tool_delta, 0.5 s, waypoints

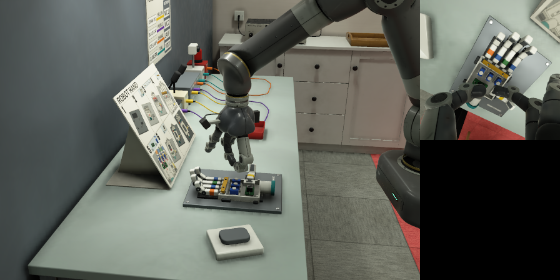R 70 554 1176, 0 100 -1, -37 1 93, 13, tips 0 -19 158, 30 122 160, 0 17 160, -30 122 159. Camera 643, 0 38 93, 100 0 0

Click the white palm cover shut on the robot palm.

R500500493500500500499t500500500i500504497m500500500r500502499
